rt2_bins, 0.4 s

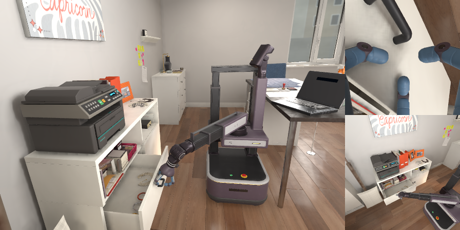R 616 -523 141, 0 -47 -88, 88 43 -23, 44, tips 0 -29 132, 27 15 133, -26 17 132. Camera 1621 -248 920, -93 -17 -31, -16 99 -4

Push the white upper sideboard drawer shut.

0 128 78 128 128 128 128 169 128 127 129 128 128 128 127 127 128
